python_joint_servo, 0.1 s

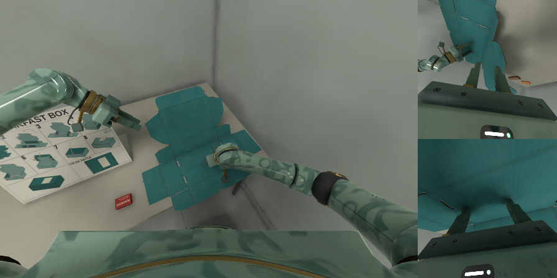R joints 41 22 -74 99 43 -85 77, 441 -28 18, 44 18 -88, -37 93 1, 80. L joints 63 67 -61 103 129 -79 -8, 463 262 233, 10 -60 -80, 86 45 -22, 30. Torso joints 364. Base. Head 0 54. Camera 127 1 610, 58 0 -81, 0 -100 0
right.servo_j([0.722, 0.378, -1.295, 1.737, 0.747, -1.480, 1.344])
right.gripper.move(0.080)
left.servo_j([1.102, 1.168, -1.063, 1.805, 2.251, -1.382, -0.145])
left.gripper.move(0.030)
torso.move(0.364)
base.move(0.000, 0.000, 0.000)
head.move(-0.001, 0.951)

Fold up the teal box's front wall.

right.servo_j([0.716, 0.382, -1.297, 1.700, 0.755, -1.421, 1.319])
left.servo_j([1.114, 1.168, -1.059, 1.784, 2.285, -1.408, -0.150])
